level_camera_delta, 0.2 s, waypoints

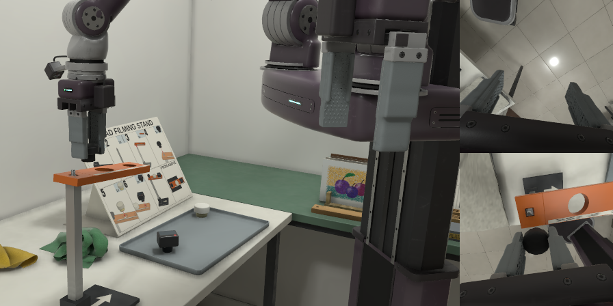R -240 208 864, 0 100 -1, 39 1 92, 36. L 123 76 458, 0 100 1, 26 1 -96, 94. Base. Camera 1333, 1 23 97, 100 -4 0

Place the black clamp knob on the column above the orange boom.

R499506495500497501490 L500499501 B500500500
